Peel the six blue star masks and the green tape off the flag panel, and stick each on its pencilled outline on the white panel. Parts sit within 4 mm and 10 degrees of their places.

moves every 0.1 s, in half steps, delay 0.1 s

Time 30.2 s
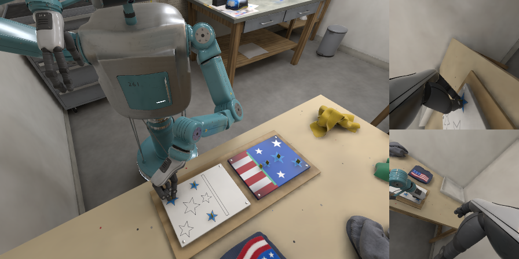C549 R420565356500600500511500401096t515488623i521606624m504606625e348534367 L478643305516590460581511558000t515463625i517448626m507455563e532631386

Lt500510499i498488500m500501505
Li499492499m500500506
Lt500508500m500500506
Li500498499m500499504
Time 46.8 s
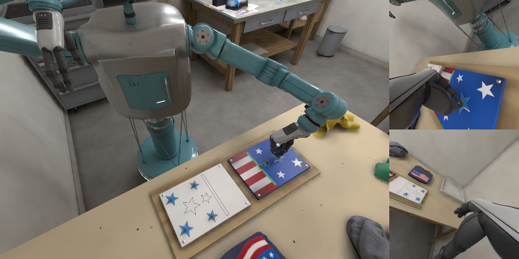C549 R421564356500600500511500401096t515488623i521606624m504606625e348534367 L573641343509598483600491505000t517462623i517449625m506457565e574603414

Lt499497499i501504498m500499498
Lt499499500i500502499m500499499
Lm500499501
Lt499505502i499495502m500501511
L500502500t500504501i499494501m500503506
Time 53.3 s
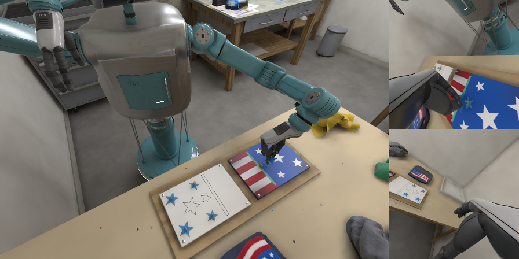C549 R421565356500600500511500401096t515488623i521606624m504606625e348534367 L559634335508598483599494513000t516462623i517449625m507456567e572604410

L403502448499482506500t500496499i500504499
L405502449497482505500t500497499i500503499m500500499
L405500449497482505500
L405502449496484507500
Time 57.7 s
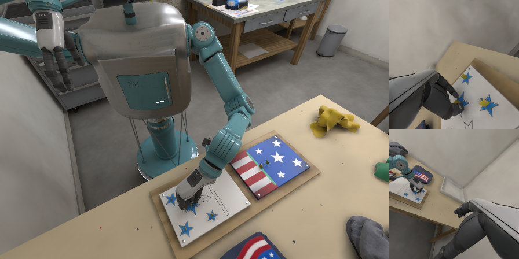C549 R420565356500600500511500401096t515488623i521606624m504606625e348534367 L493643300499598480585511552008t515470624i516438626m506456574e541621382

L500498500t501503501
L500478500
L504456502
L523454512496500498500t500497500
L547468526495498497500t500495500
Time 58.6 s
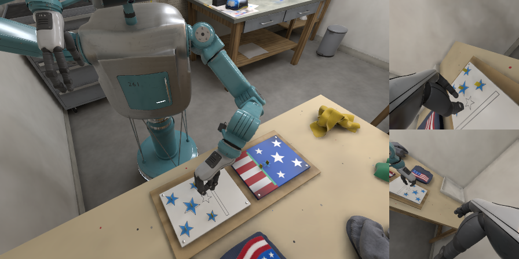C549 R421565356500600500511500401096t515488623i521606624m504606625e348534367 L509635308503596473584512553005t515468625i516439626m506456574e552619390

L591502551492498494500
L591502551492498494500
L590502548491500495500
L590502548491500495500
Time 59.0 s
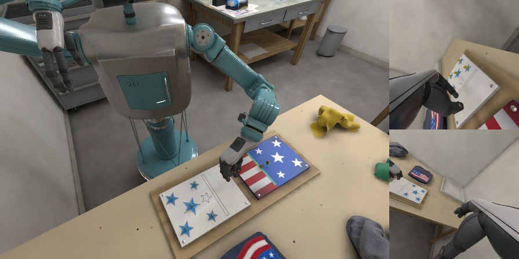C549 R421565356500600500511500401096t515488623i521606624m504606625e348534367 L529635319507594467584512553005t515467625i516439626m506456574e564617407

L592502549490498493500e534476582
L589502550490498493500
L580508545492498494500
L567510536496498496500
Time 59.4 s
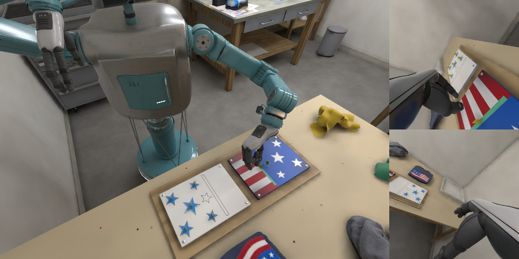C549 R421565356500600500511500401096t515488623i521606624m504606625e348534367 L548635329511591460584513553005t515467625i516439626m506456574e572612425

L539508520497498496500
L514504507
hold
L500500500
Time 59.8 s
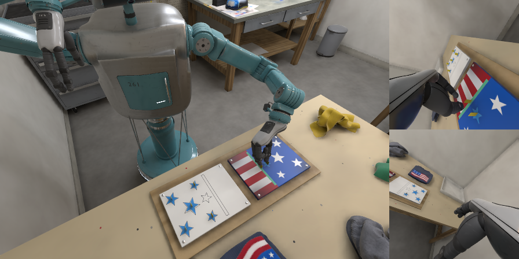C549 R420565356500600500511500401096t515488623i521606624m504606625e348534367 L555636333514590458584512553005t515467625i516439626m506456574e573611432

L500502500
L498516499
L496530498
L496532498
L498526499
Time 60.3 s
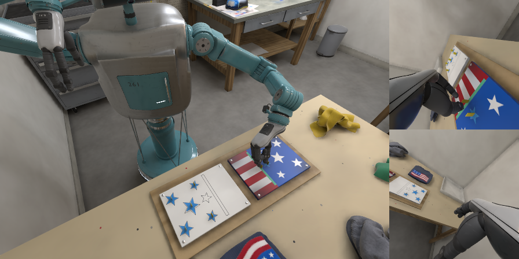C549 R420565356500600500511500401096t515488623i521606624m504606625e348534367 L555639333514590458584512553005t515467625i516439626m506456574e572612432

L500514500
hold
hold
Lt500496500i500504500
Lt500494500i500506500
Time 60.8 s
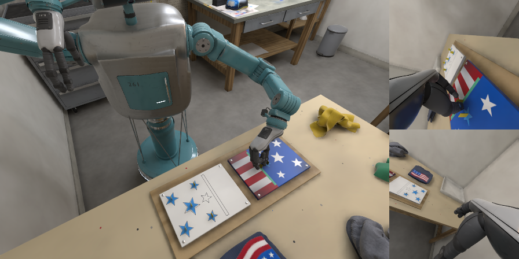C549 R421565356500600500511500401096t515488623i521606624m504606625e348534367 L554643332514590458584512553005t515467625i516439626m506456574e571613433

Lt500494500i501506500
Lt500494500i501507500
Lt500498499i500504499
L495500497506500492500t501494498i501505498m500500499
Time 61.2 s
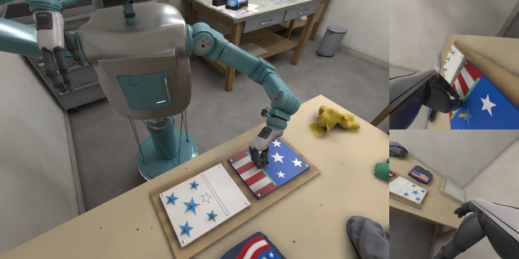C549 R421565356500600500511500401096t515488623i521606624m504606625e348534367 L554643333514590458584512553000t515462625i516445626m506456574e571613433

L491498495514500482500t501490496i501507497m500500497
L489496495516500477500t501487495i501509496
L488496494514500476500i501507497m500500497
L486496493514500476500m500500497
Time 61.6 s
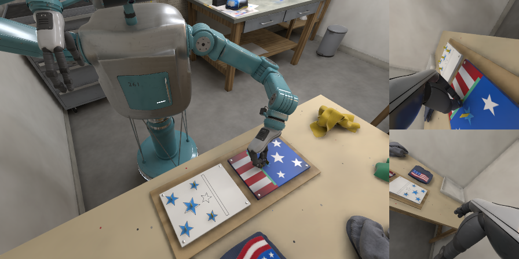C549 R421565356500600500511500401096t515488623i521606624m504606625e348534367 L554643332524591465584499554000t515462625i517450624m507456572e573610429

L489498495514500476500m500500497
L495498497509500487500t502490497m500500497
Lm500500497
Lm500500497
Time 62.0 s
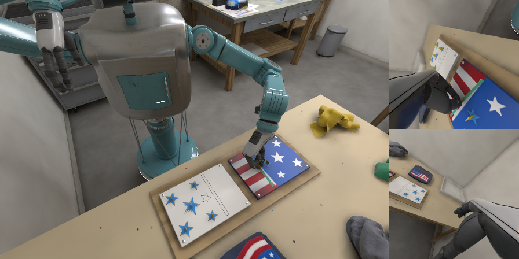C549 R420565355500600500511500401096t515488623i521606624m504606625e348534367 L552642331537589474583481553000t515460624i517449624m507456568e573608421

hold
L500496500i502508496m500500497
L500474500
L499448497
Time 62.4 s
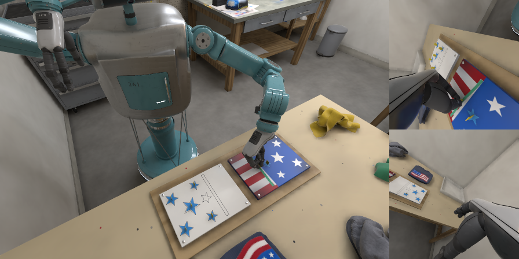C549 R421565356500600500511500401096t515488623i521606624m504606625e348534367 L552642331537589474583481553000t515460624i517449624m507456565e573608421

L494438495i501508497m500499498
L484442492499500502500
L454464476495500509500
L424488459490500515500
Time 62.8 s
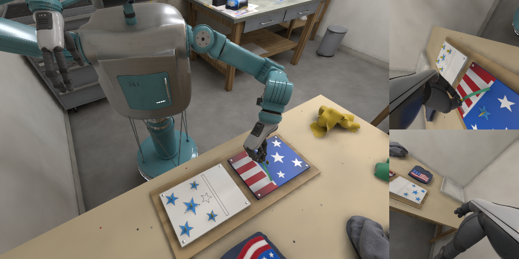C549 R421565356500600500511500401096t515488623i521606624m504606625e348534367 L551630330537589473583482553000t515460624i518449624m507455563e574605417

L407500448488500519500
L404502447488500519500
L403502448486500518500
L405504449486500520500
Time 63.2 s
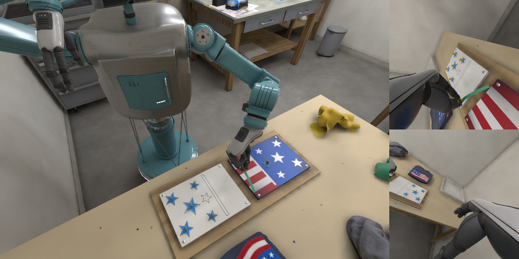C549 R421565356500600500511500401096t515488623i521606624m504606625e348534367 L533629320526591467584496554000t515460624i517449624m507455562e567613406

L413508454488502519500
L430512462491502513500
L457506478494500508500
L484502492
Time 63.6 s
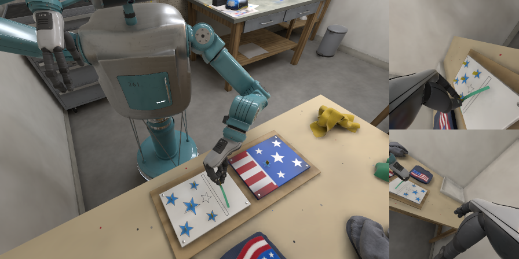C549 R420565356500600500511500401096t515488623i521606624m504606625e348534367 L514630311514590460584510553000t515460624i517449624m507455562e557620397

hold
hold
hold
hold
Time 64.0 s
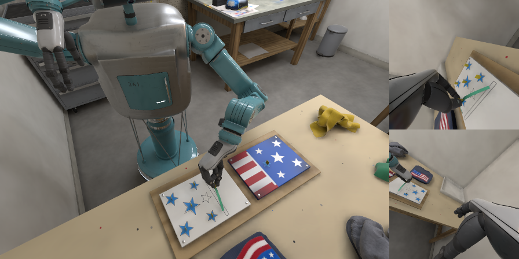C549 R421565356500600500511500401096t515488623i521606624m504606625e348534367 L512631309513590459584512554000t515460624i517449624m507455562e556621397

hold
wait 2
L500518500501490498500
L498536499502480496500
L497546501502484496500
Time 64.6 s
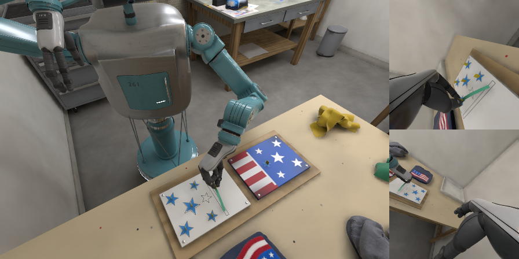C549 R421565356500600500511500401096t515488623i521606624m504606625e348534367 L512633309516590460581511557000t515460624i517449624m507455562e556621397

L497544501
L500534500499498497500
L500522500
L500512500
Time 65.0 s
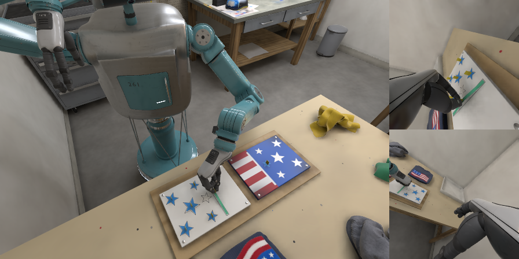C549 R421565356500600500511500401096t515488623i521606624m504606625e348534367 L512641309520590461578510562000t515460624i517449624m507455562e554625400

hold
hold
hold
hold
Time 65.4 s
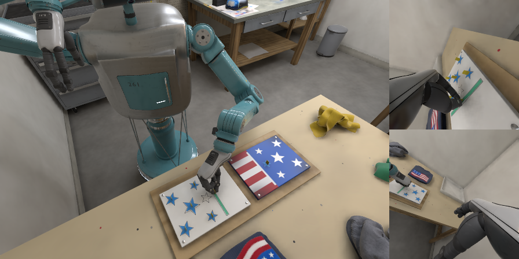C549 R421565356500600500511500401096t515488623i521606624m504606625e348534367 L512642310520590461578510562000t515460624i517449624m507455562e554626400

hold
hold
hold
L500502500500502500500
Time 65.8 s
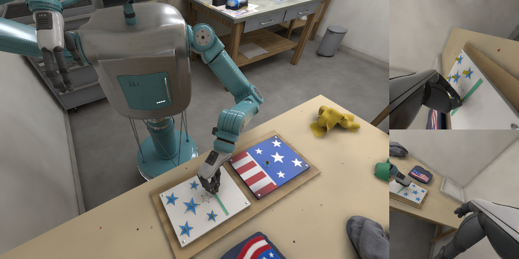C549 R421565356500600500511500401096t515488623i521606624m504606625e348534367 L512642310520590461578510562000t515460624i517449624m507455562e554625400

L500506500
L499508502
L499506502
Lt503491497
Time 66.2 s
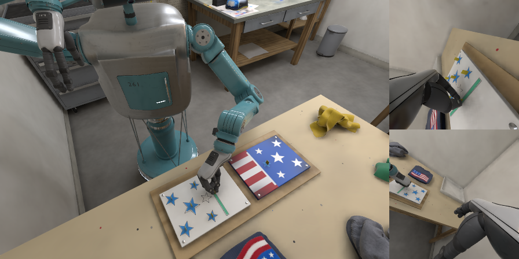C549 R421565356500600500511500401096t515488623i521606624m504606625e348534367 L512643310520590461579510561000t515460624i517449624m507455562e554626401

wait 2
Lt501495498i500505498
Lt499500500i500501500
Lt500501500i500499500
L500502500t500502500i500498500
Lt501502500i500498500
Lt501503500i500497500
Lt500505500i499494500m500501504
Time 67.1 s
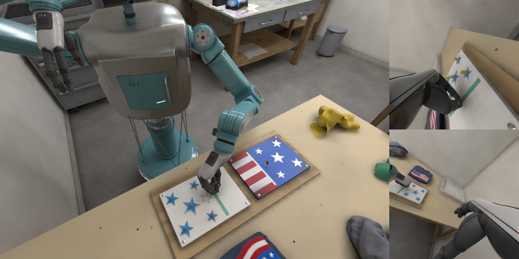C549 R421565356500600500511500401096t515488623i521606624m504606625e348534367 L512643310520590461579509561000t514462624i517446625m507455562e554626401

Lt500505500
Li499495501m500501508
Lm500500504
hold
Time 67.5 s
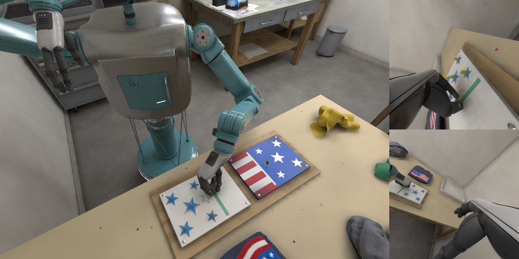C549 R421565356500600500511500401096t515488623i521606624m504606625e348534367 L512643310520590461579510561004t515467624i516440625m507456567e554626401

Lm500500502
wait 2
L500474500m500500502
L505450503e505486487
L536452518500502500500m499500502e523480512
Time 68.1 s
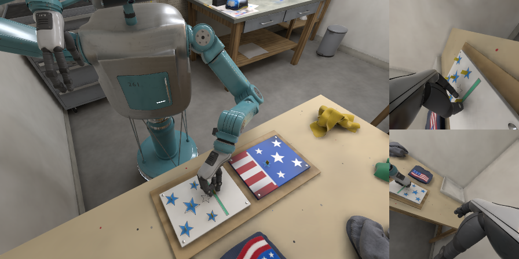C549 R421565356500600500511500401096t515488623i521606624m504606625e348534367 L512642310520590461579510561005t515468624i516439625m507457572e554625400

L567474536499504502500m499500502
L590490548499504502500
L601498553501506503500m500500501
L604502555501506503500
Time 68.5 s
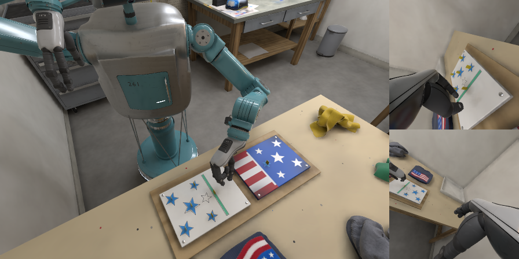C549 R421565356500600500511500401096t515488623i521606624m504606625e348534367 L524635316518590460580511559005t515468624i516439625m506457574e562620408

L604502555502506501500e544458585
L603500554500506500500e534462580
L599500552e522468572
L592506549500504500500
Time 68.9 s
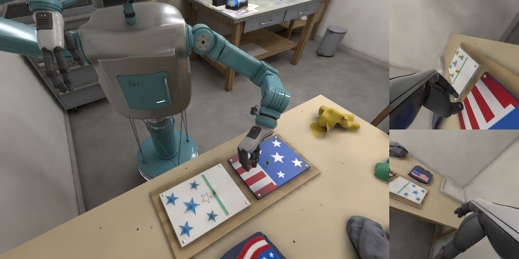C549 R421565356500600500511500401096t515488623i521606624m504606625e348534367 L546635328515590459582512555005t515468624i516439625m506457574e572611426

L578510542502504501500
L547510526502502501500
hold
hold
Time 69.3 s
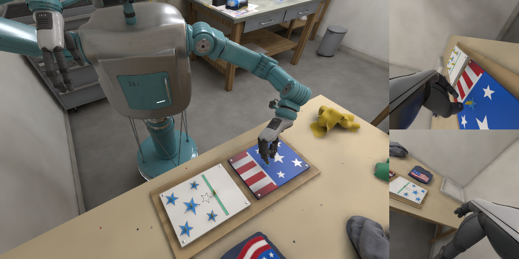C549 R421565356500600500511500401096t515488623i521606624m504606625e348534367 L561636336513590458584513553005t515468624i516439625m506457574e573609436

hold
L500516500
L500532500
L500534500
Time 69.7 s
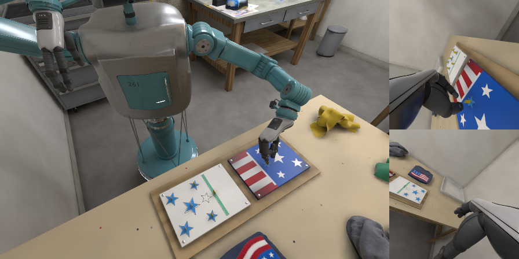C549 R420565356500600500511500401096t515488623i521606624m504606625e348534367 L561637336513590458584512553005t515468624i516439625m506457574e573610436

L500526500
L500514500
hold
hold
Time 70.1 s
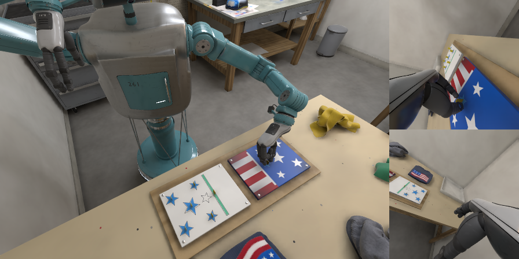C549 R421565356500600500511500401096t515488623i521606624m504606625e348534367 L561643336513590459584512554005t515468624i516439625m506457574e572612436

Lt501498500i500503500
Lt500496500i500505500
Lt500496500i500505500
Lt500496500i500505500
Lt500496500i501505500
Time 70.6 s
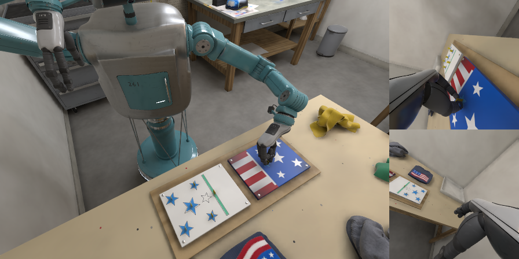C549 R421565356500600500511500401096t515488623i521606624m504606625e348534367 L561643336513590459584512554000t515464624i516443626m506457574e572612436

Lt500496500i501505499
Lt500496500i501504499
L496498498504500493500t500496500i500501500
L493492496508500488500t500497499i500504499
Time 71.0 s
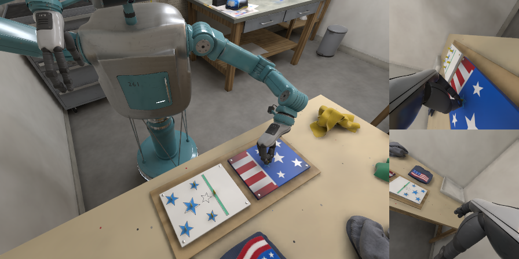C549 R421565356500600500511500401096t515488623i521606624m504606625e348534367 L561643336513590459584512554000t515461624i517447625m506457574e572612436

L493472496506500492500t501493497i501509497m500500497
L491454495t501490496i502513495
L469460482m500500497
L438476467499500502500t501489496m500500497
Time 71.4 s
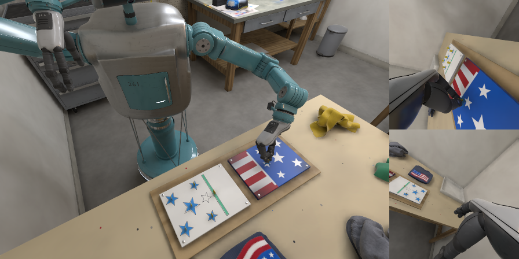C549 R421565356500600500511500401096t515488623i521606624m504606625e348534367 L560637336518591462584505554000t515460624i517449625m506457572e574607434

L420492455m500500497
L411498450496500503500i502511496m500500497
L406500450496500504500
L405502449m500500497
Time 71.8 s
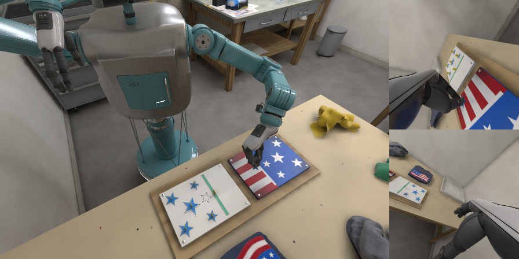C549 R421565356500600500511500401096t515488623i521606624m504606625e348534367 L545634327518591461584506554000t515459624i517449625m506457569e573609423

L405502449498500504500
L405500449498500504500m500500497
L406500450496502504500
L410502452m500499498
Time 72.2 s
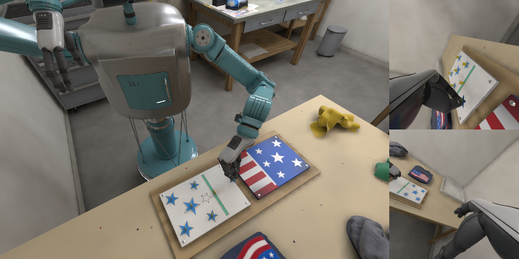C549 R421565356500600500511500401096t515488623i521606624m504606625e348534367 L525635316516590460584509554000t515459624i517449625m506457565e565617408

L417508456498500504500
L431510463
L459508479
L486502493
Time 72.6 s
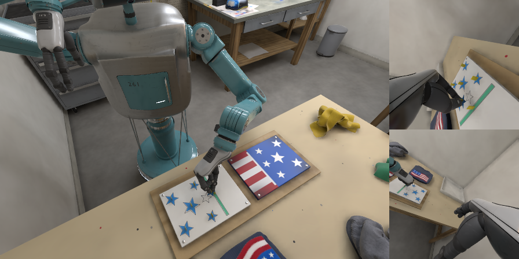C549 R420565356500600500511500401096t515488623i521606624m504606625e348534367 L507636307514590459584511554000t515459624i517449625m506456564e554622395

hold
hold
hold
hold
hold
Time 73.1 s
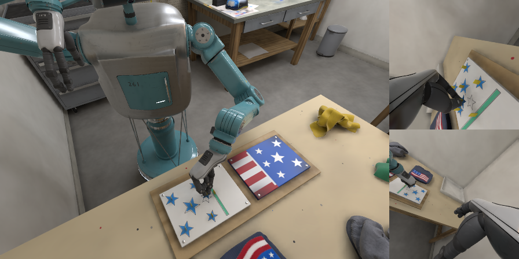C549 R421565356500600500511500401096t515488623i521606624m504606625e348534367 L506636306513590459584512553000t515459624i517449625m506456564e552622394

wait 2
L502518501496498504500
L501536503494498508500
L501536503495498506500
L500524500
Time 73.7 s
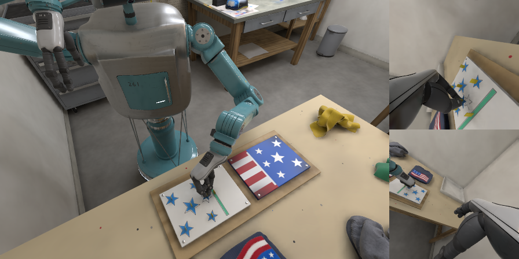C549 R420565356500600500511500401096t515488623i521606624m504606625e348534367 L506640306511590457583516554000t515459624i517449625m506456564e553625397

L500512500
hold
hold
Lt502492498i502509497
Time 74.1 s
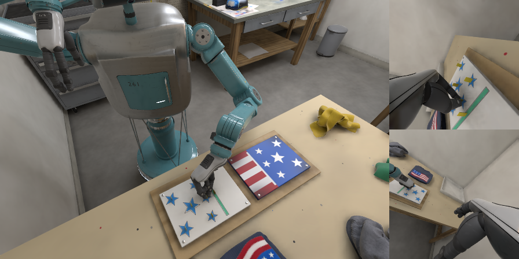C549 R420565356500600500511500401096t515488623i521606624m504606625e348534367 L506643306511589456582517554000t515459624i517449626m506456564e552626399

L500500500t501497499i501503499
Lt500501500i500499500
Lt500501500i499499500
Lt500502500i499498500
L498500499t500502500i499498500
Lt500506500i499493500m500500502
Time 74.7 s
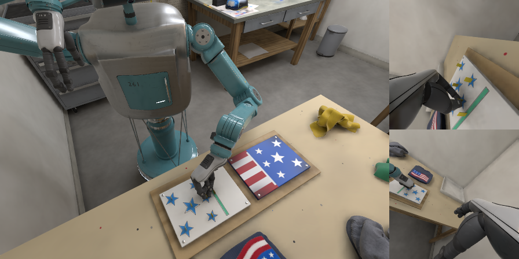C549 R420565356500600500511500401096t515488623i521606624m504606625e348534367 L506643306511589456582517554000t515461624i517447626m506456564e552626399

L498498499t500506500m500501505
Lm500501504
L498496499t501501500m500502505
Lm500502504
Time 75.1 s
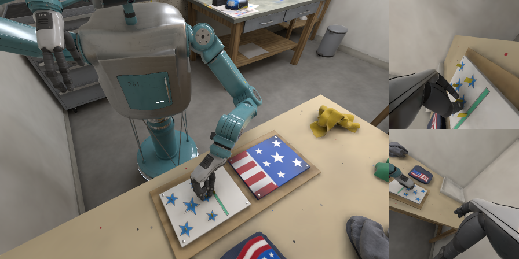C549 R421565356500600500511500401096t515488623i521606624m504606625e348534367 L505643306511589456582517554004t515467624i516441626m506456568e552626398

hold
Lm500500502
Lm500499502
L500496500
L500474500
